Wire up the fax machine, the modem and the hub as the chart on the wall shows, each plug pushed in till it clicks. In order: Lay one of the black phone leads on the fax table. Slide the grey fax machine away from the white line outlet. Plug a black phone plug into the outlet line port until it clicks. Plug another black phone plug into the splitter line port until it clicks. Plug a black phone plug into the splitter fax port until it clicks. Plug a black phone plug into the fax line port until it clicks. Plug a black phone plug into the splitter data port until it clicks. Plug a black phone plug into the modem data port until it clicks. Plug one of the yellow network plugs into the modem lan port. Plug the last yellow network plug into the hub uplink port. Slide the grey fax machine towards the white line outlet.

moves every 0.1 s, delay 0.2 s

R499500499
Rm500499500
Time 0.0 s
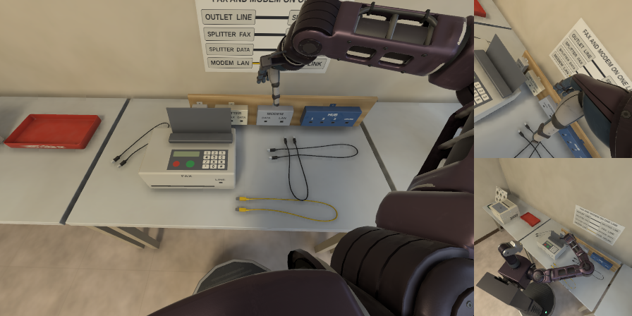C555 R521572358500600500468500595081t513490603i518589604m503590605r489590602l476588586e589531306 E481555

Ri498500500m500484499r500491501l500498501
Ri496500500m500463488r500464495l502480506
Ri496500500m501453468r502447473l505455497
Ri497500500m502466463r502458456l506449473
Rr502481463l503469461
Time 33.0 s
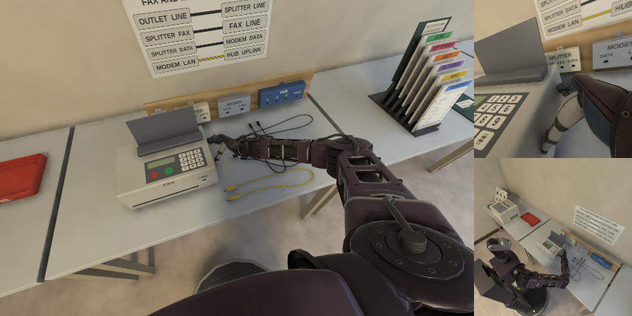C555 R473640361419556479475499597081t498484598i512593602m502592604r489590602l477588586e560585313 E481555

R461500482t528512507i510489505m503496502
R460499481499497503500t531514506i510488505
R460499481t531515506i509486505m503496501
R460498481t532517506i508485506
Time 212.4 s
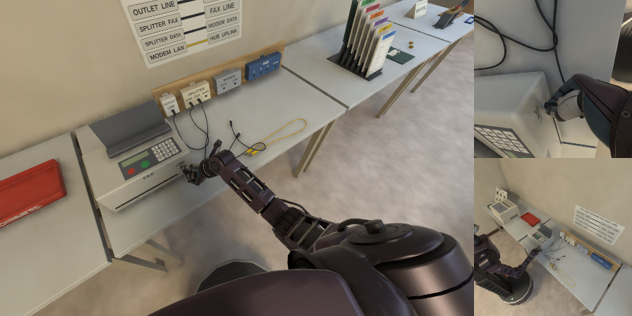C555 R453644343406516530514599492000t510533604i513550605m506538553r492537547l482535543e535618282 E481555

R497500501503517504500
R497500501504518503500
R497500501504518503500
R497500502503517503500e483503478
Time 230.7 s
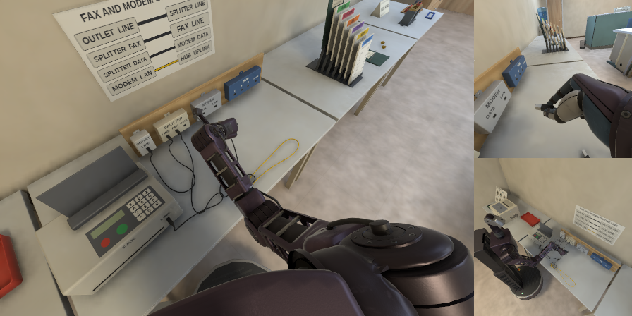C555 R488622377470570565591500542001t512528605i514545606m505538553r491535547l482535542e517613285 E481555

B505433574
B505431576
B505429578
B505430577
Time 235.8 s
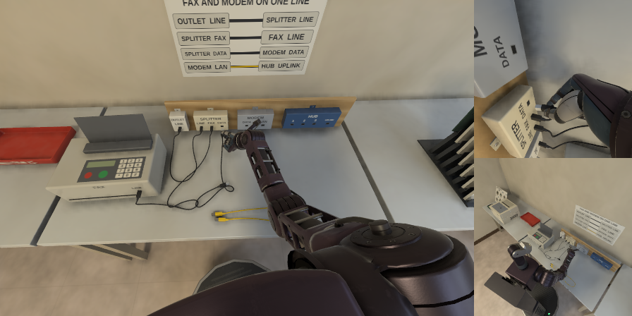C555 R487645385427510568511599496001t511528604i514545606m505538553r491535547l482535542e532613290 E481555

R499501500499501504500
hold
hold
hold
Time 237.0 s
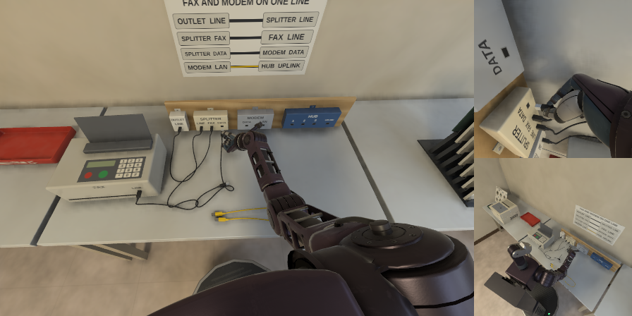C555 R487646386428506569502600493001t512528605i514545606m505538553r492536547l482535542e531613291 E481555

R499498508
R499498506t503520493
R499499504
R500499503
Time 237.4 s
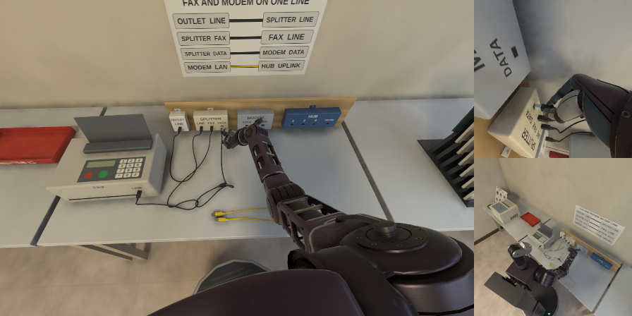C555 R486645389426508567500599488001t512528605i514545606m505538553r492536547l482535542e531609296 E481555

R500500502
R500499502
R499499502
hold
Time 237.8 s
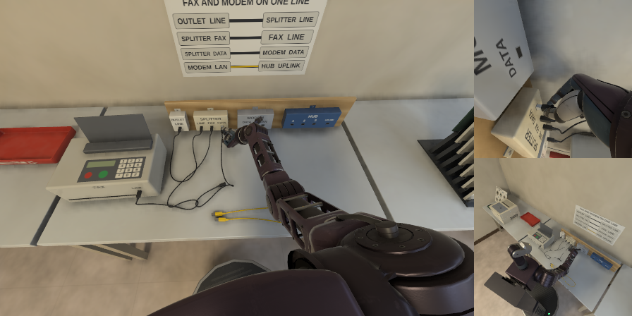C555 R486645391426508567500599488001t512528605i514545606m505538553r492536547l482535542e531608298 E481555

R499499501
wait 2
R499498503499500500500
R499497505498500500500
R499497506497500500500
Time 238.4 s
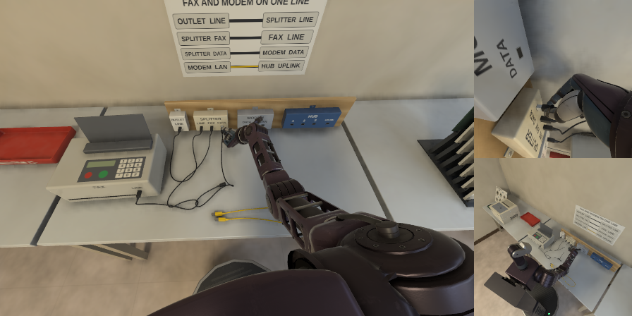C555 R487645391426508567500599488000t511529605i514545606m505538553r492536547l482535542e530608299 E481555

R499497506497500500500
hold
hold
hold
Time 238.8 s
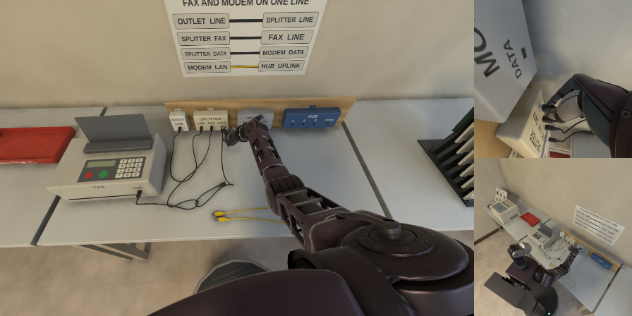C555 R487645392425511566500599484000t511529605i514545606m505538553r492536547l482535542e530606301 E481555

Rt504520492i504478490
R498498504e491498501
Re481497499
Re474496499
Re472494499
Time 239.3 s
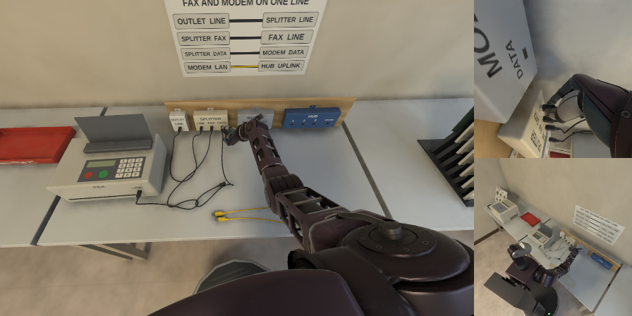C555 R487645392425511566500599483000t510530604i514546606m505538553r492536547l482535542e529605302 E481555

R498498503e472492500
Re473490502
Re474487503
Re476485505
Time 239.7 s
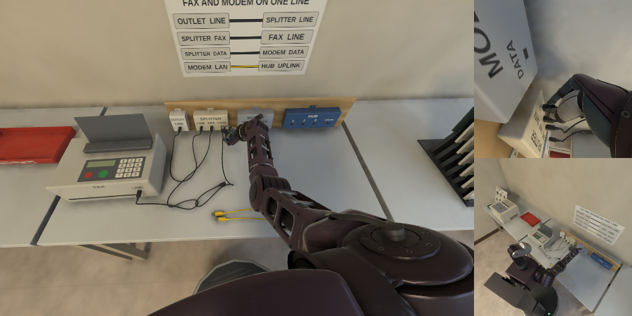C555 R487645393425511566500599483000t510530604i514546606m505538553r492536547l482535542e520604301 E481555

Re477483506
Re479482507
Re481481508
Re484480509
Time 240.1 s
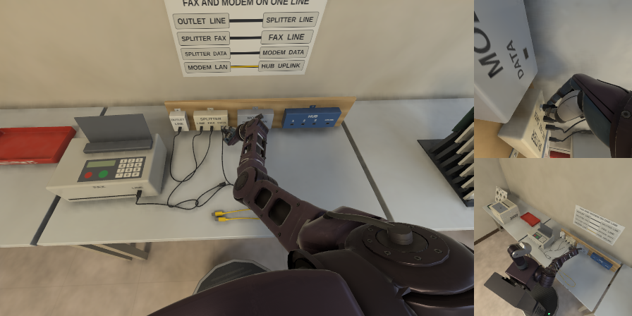C555 R487645393425511566500599484000t510530604i514546606m505538553r492536547l482535542e511600302 E481555

Re486479510
Re488478511
Re490477512
Re493477513
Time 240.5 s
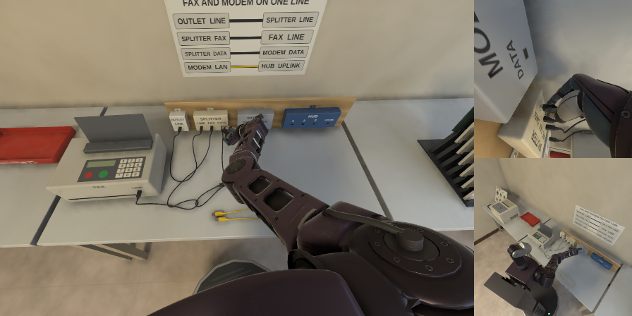C555 R487645393425511566500599484000t510530604i514546606m505538553r492536547l482535542e505593305 E481555

R498499502e495476513
Re498476514
Re500477514
Re503477514
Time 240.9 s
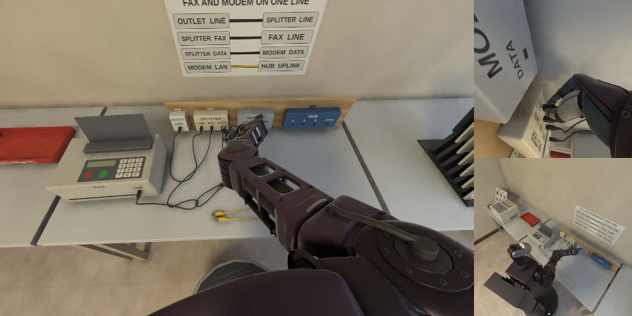C555 R487645393425511566500599484000t510530604i514546606m505538553r492536547l482535542e502585309 E481555

Re505478514
Re508478515
R498498502500503499500e506479514
R497498502501509499500e497479506
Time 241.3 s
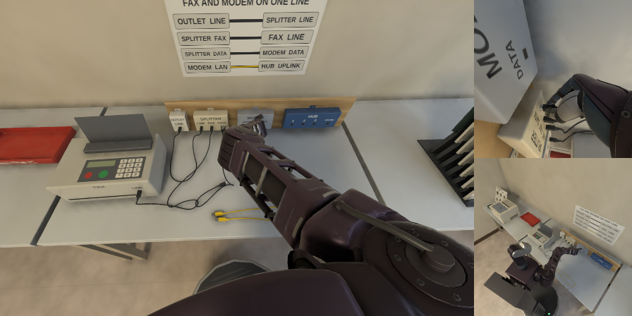C555 R487645393426511566500599484000t510530604i514546606m505538553r492536547l482535542e502577314 E481555

R496498501502515498500e488481500
R496498500503519497500e483484498
R496498500503520497500e483485496
R497499501504520497500e485488495
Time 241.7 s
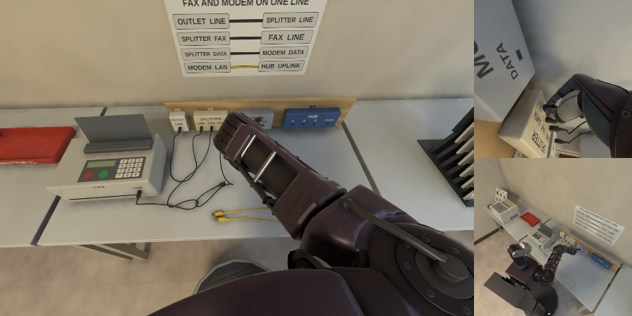C555 R487645393432510573499599485000t510530604i514546606m505538553r492536547l482535542e502570317 E481555

R497499501504520497500
R497499501503520498500e487495493
R497499501503521498500e487497491
R498500502503521498500
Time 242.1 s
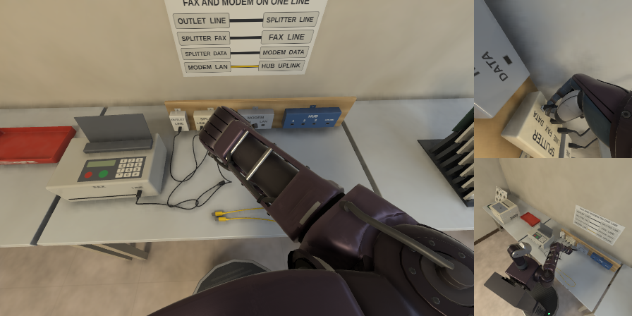C555 R486645393456508589499600490000t510530604i514547606m505538553r492536547l482535542e496565315 E481555

R498500501503518497500e486507487
R499500501502512498500
hold
hold
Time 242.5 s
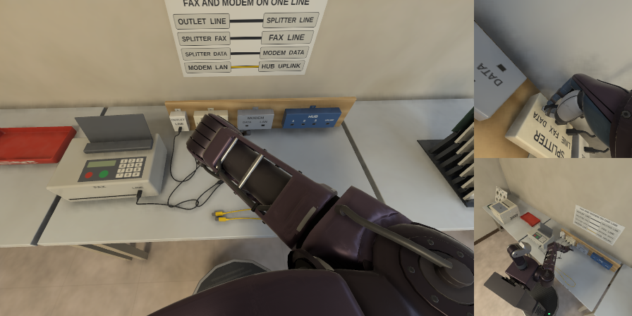C555 R486645393478506597500600494000t510530604i514547606m505538553r492536547l482535542e490566311 E481555

hold
R502499505498501500500
R502498508497501500500t506527488i506469483
R502497510496500500500t507530486i507467481
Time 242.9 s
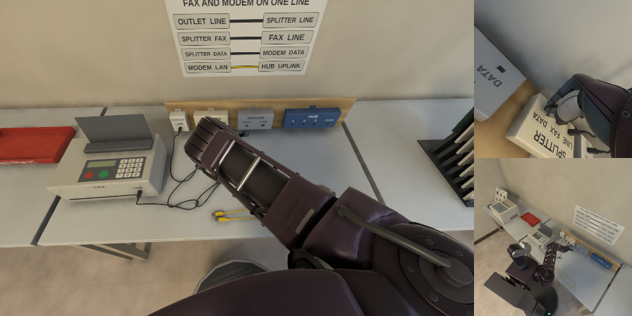C555 R486645393480506598500600494000t510530604i514546606m505538553r492536547l482535542e489567310 E481555

R502497512496500499500t507530485i507467480
R501497513496500499500
R501497514497501500500i507466480
R501497514498501500500
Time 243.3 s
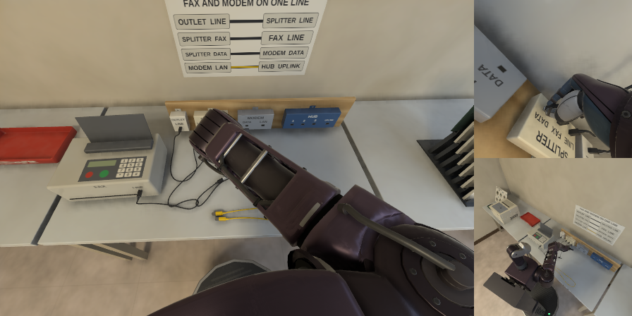C555 R486645394480511597500599488000t509531604i513546606m505538553r492536547l482535542e492565313 E481555

R501497514
hold
R501498513500500500500
hold
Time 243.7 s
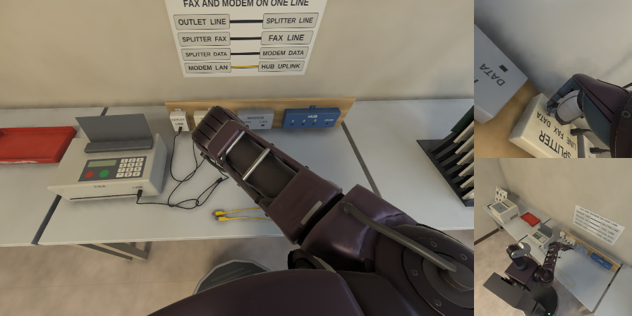C555 R487645395481514597500599485000t508532603i514547606m505538552r492536547l482535542e493564314 E481555

hold
hold
R500498512499499499500t508531484i508464478
R500498512497498499500
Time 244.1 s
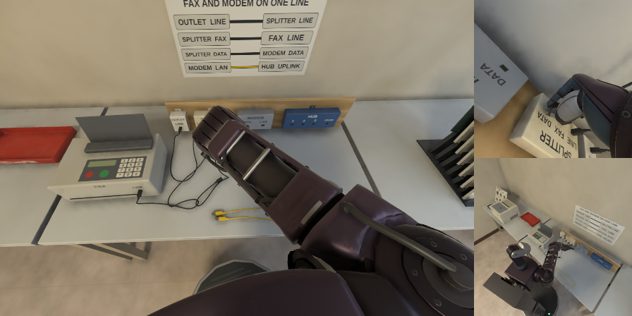C555 R487645395480515597500599485000t508532603i514547606m505539552r492536547l482535542e493564315 E481555

R501498513496496499500
R501498513496496500500
hold
hold
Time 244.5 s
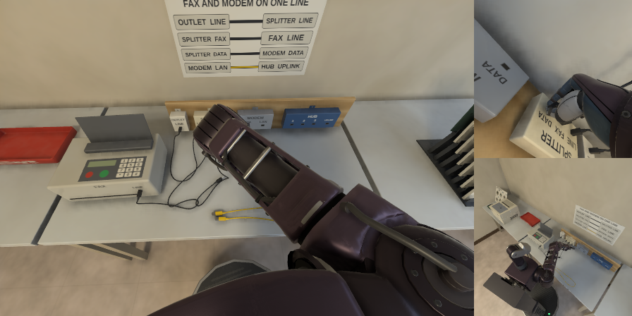C555 R487645396477519596501598481000t508532603i513547606m505539552r492536547l482535542e493564315 E481555

hold
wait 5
R500499507
R500499503
R500499500
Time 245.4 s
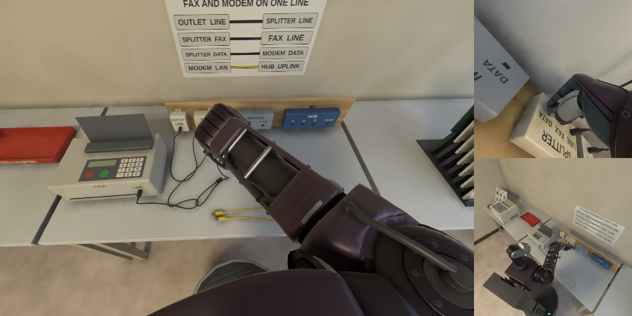C555 R487644396476520595501598480000t508532603i513547606m505539552r492536547l482535542e494563316 E481555

R500499498
hold
hold
hold
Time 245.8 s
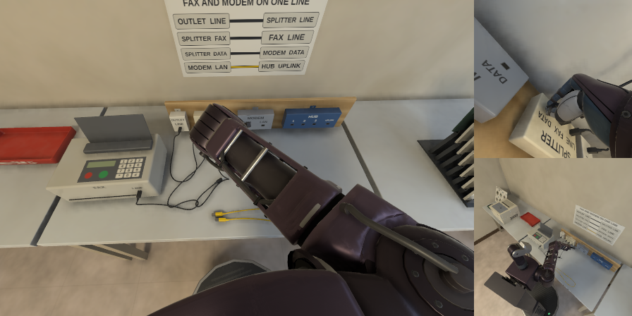C555 R487644394476520595501598480000t509531604i513547606m505538553r492536547l482535542e492562313 E481555

Rt507529486i507467481m500499501l500500501
Rt505515494i503482492m500499504r500498502
Rt504498500i500502498m500499505r500498506l501497504
Rt503491501i498509499m500498507r500498507l501498506
Rt503490501i497509498m500499508
Rt502491501i498509499m500499506r500500504l500500503
Rt502493500i500503500m500501505r500500502
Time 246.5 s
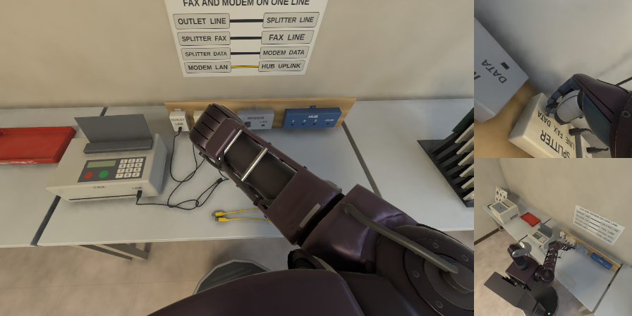C555 R487644394476520595501598480003t512529604i514550605m505537557r492534552l482533546e492562313 E481555

Rm500501504l500500501
hold
Ri500499500
Ri500499500m499501503
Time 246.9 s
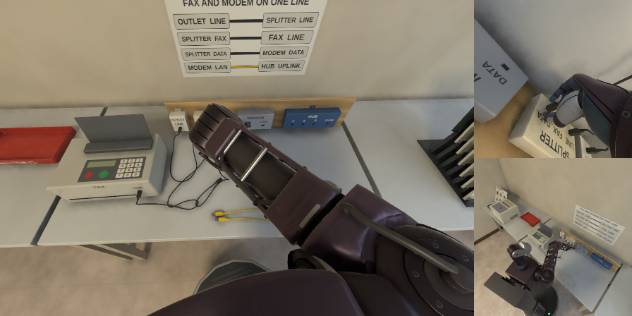C555 R487644394476520595501598480013t513521604i513558605m506536562r492534556l482533549e492562313 E481555

Rt500499501
Rt500500501
hold
R498501500503501500500m500501502
R496503498507502500500t500501500e492510491
R493504496511503500500m500501501e493511491
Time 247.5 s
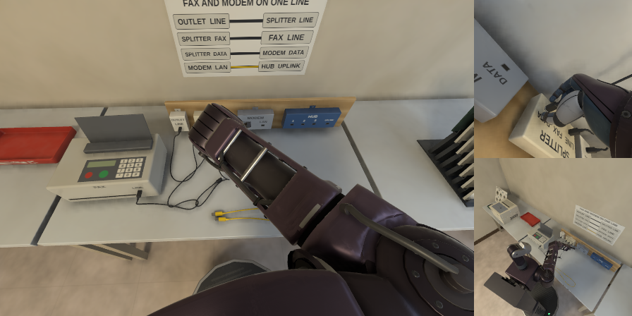C555 R487644394476520595501598480013t513521605i513557605m505536563r492534556l482533550e492562313 E481555

R493504494513503500500e497509495
R495503494510503500500t499501500e499507497
hold
Rm500501501r500500499
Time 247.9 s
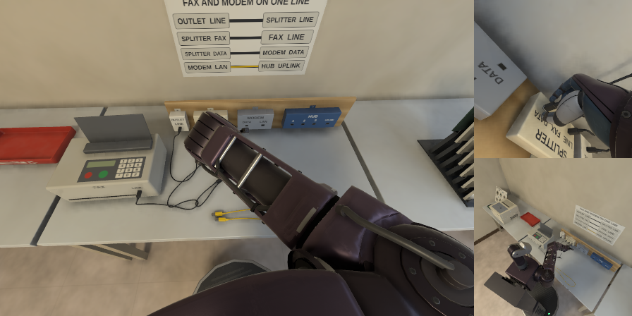C555 R486644393478511597501599489013t513521605i513557605m505536563r492534556l482533550e489565310 E481555

hold
Rm500501500
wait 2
Rt500504500i499497500m501500500
Rt500506500i500496500m500499500
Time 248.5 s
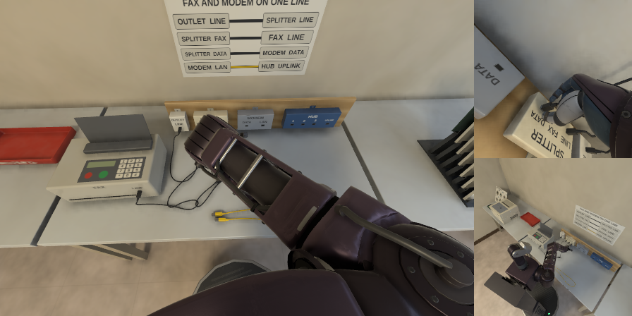C555 R485645392480505598501600495012t512522605i513557605m505537563r492533555l482533550e489566310 E481555

Rt500506500i500496500
Rt500506500i500495500
Rt500505500i500495500
Rt500502500i501495500
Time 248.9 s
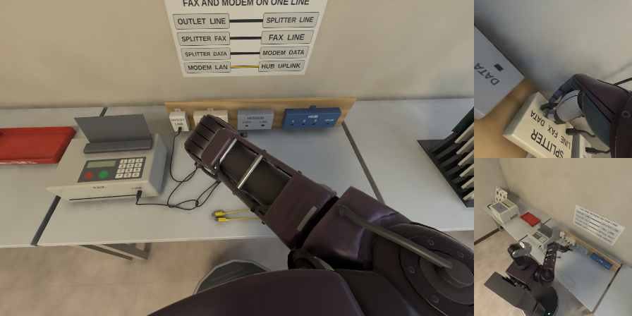C555 R485645392480505598500600495004t512528605i513553605m505537562r492533555l482533550e489566310 E481555

Rt500500499i501495500
Rt501506498i501496499
Rt501514496i501489496m500500498r500501499l500500499
Rt502521493i503483492m500500497r500500497l500500498
Rt502522491i503481491l501500498
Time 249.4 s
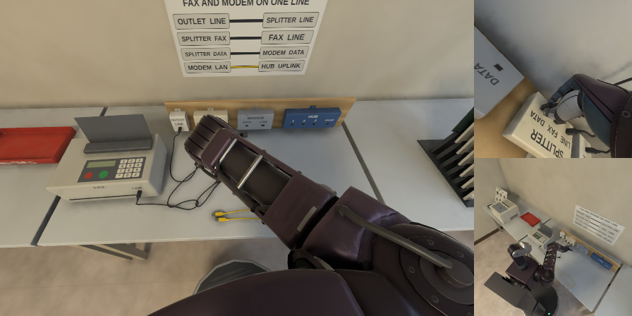C555 R485645392480505598500600495001t512529605i514549606m505536562r492533555l482533550e489566310 E481555

Ri503481491m500500497r500500498l501501498
Rm500500497r500500498l501501498
Rr500500498l500500498
Rm500500497r500500498l500500498
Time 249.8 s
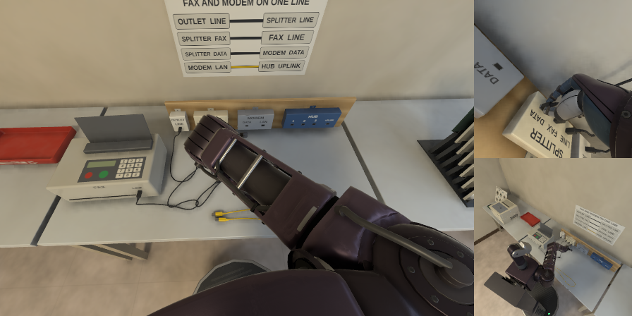C555 R485645392480505598500600495000t513531605i516548606m505537559r492534552l482533548e489566310 E481555

hold
Rm500500498r500501498l500500498
R500500501m500500498
R500499503
R500499504499499500500
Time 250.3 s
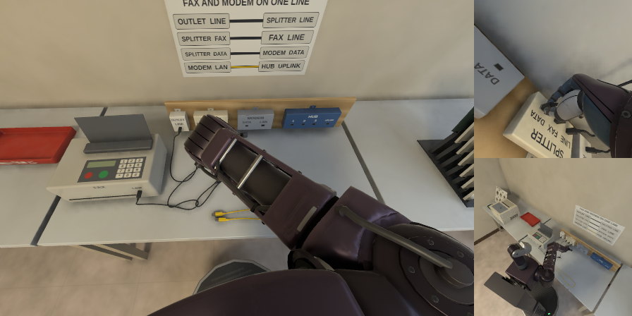C555 R485645392480505598500600495000t513531605i514548605m505537555r492534549l482534544e489566310 E481555

R500499505m500501499r500501499l500501499
R500499506
hold
hold
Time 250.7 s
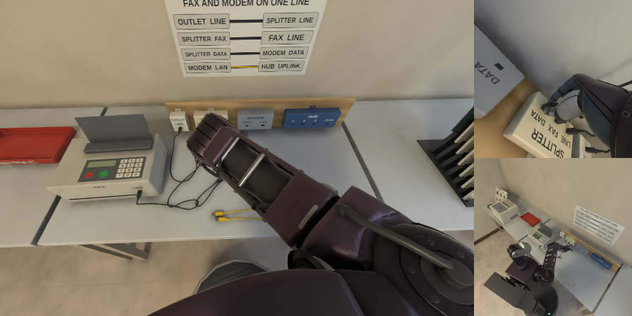C555 R485645393479506598500600494000t512531604i514548605m505537553r492535548l482534543e490566311 E481555

R499499507498500500500t503524489i503478489r499501499l500501500
R499498510496500500500t505530485i505473485
R499497512496500500500t505531484i505472484
R499497513496500500500
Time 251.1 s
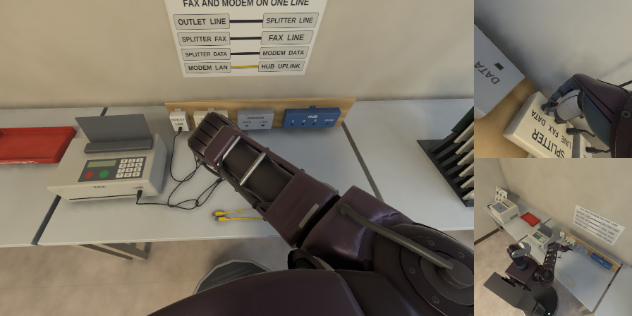C555 R485645393479507598500600493000t512531604i514547605m505538553r491536547l482535543e491566312 E481555

R499497513497500500500
R499497515497500500500
R499498514498500500500
R499497514
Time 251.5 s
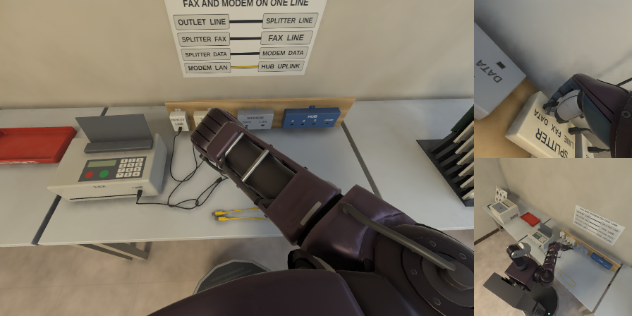C555 R485645395480513597501599487000t510532604i514548605m505538553r491536547l481535543e492565314 E481555

R499498512500500500500
R498498512500500500500
hold
hold
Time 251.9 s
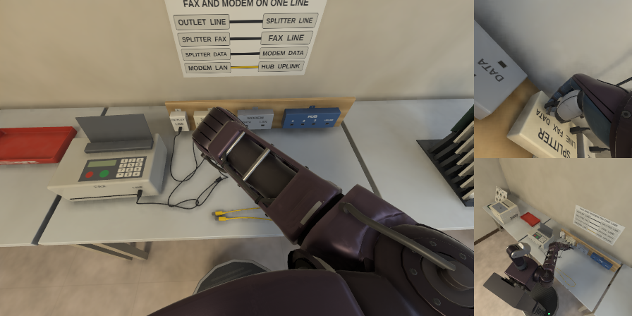C555 R485645396480515597501599485000t510533604i514548605m505538553r491536547l481535543e493565314 E481555

hold
R498499509
R498499505
R498500502
R499500499
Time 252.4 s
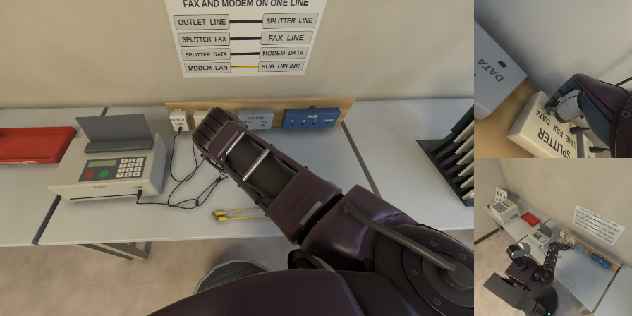C555 R485645396480515597501599485000t510533604i514548605m505538553r491536547l481535543e493565314 E481555

R499500498
R499500497
hold
hold
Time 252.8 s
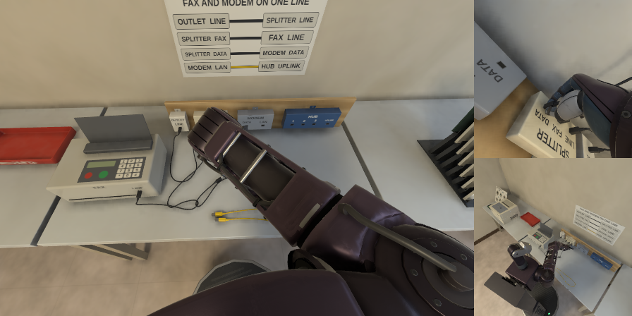C555 R485645394480514597501599485000t510532604i514548605m505538553r491536547l481535543e491564312 E481555

hold
Rt506527487i505475486r500500501
Rt504513495i502488494m500500503l501499503
Rt502495499i499504499m500498506r500499504l501498505
Rt502489500i499510500m500497507r500498504l501498505
Rt502488500i499511500m500500508r500499504l500499502
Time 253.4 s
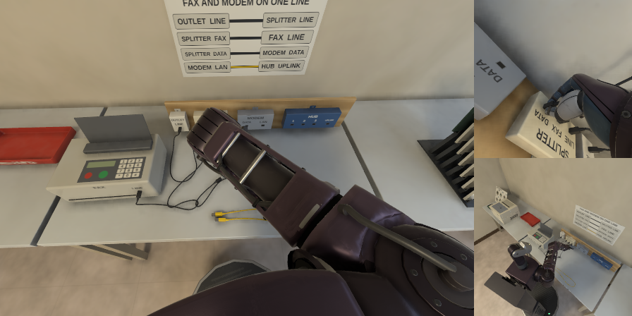C555 R485645393480514597501599485000t511531604i514548605m505538554r491536548l482535544e491564312 E481555

Rt501491501i499508501m500501506r500499503l500500501
Rt500497500i500502500m500502505l500500501
Rm500501504r500500502
R500500498t500501500i500499500m500502504r500500502l500500501
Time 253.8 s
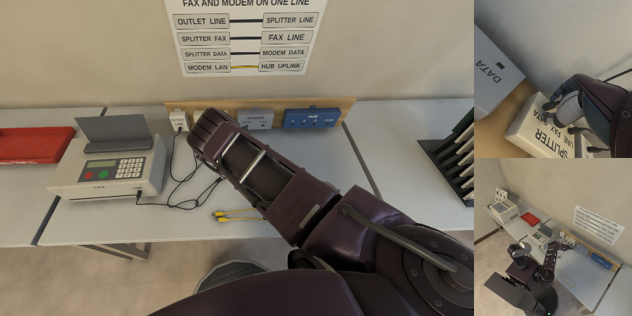C555 R485645393480515597501599485015t513520604i513559605m505536561r491534553l482533548e491563312 E481555

R503500496l500500501
R507500493
R513500489m499501501
R518499485
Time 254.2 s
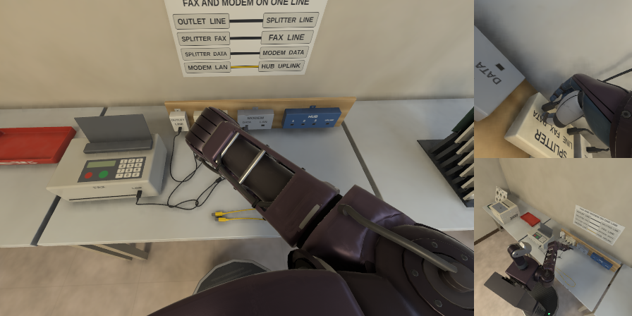C555 R486645392480515597501599485015t513520604i513559605m506537564r491534555l482533549e490563311 E481555

R524498480m500500499
R529493479m500500498
R535486480
R537477482m500499499
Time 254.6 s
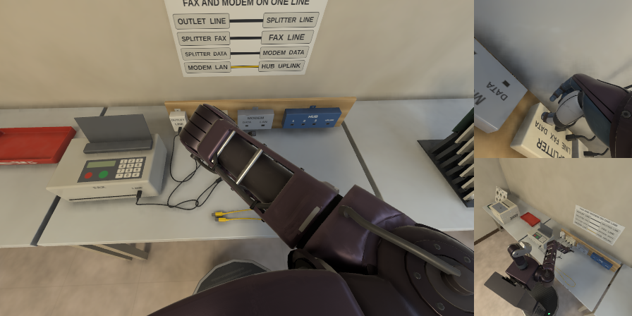C555 R493645386480515597501599485015t513520604i513559605m505538565r491534555l482533550e488561310 E481555

R538471484m500499499
R534471487
R529475492e508477508
R521481495e509483508
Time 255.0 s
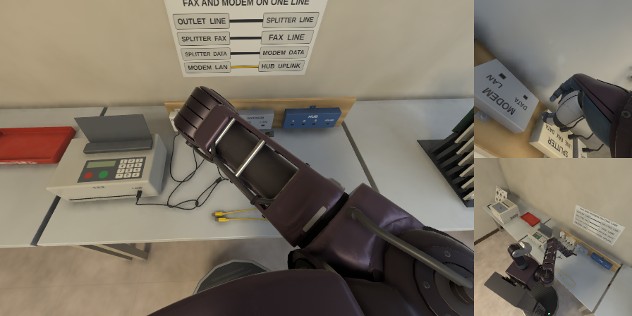C555 R507636380480515597501599485015t513520604i513558605m505537563r491534555l482533550e488553312 E481555

R515487497
R509491497
hold
hold
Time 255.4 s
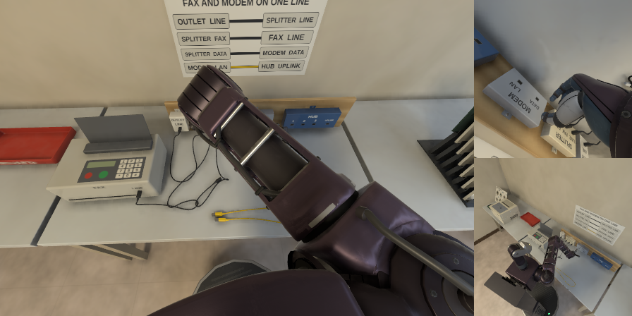C555 R515630378480515597501599485015t513520604i513558605m505537563r491534555l482533550e491546314 E481555

hold
R501499498499500498500
R505498497497500496500
R515498492495500492500e503493502
R526500488494500489500e509491506
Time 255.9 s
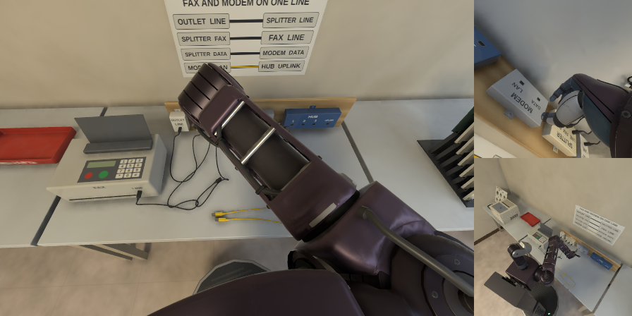C555 R515629378480515597501599485015t513520604i513558605m505537563r491534555l482533550e491545314 E481555

R536503483492500486500e512491508
R543505480490500484500e516493510
R545506479489500482500e515494509
R544506479489500482500e516496509
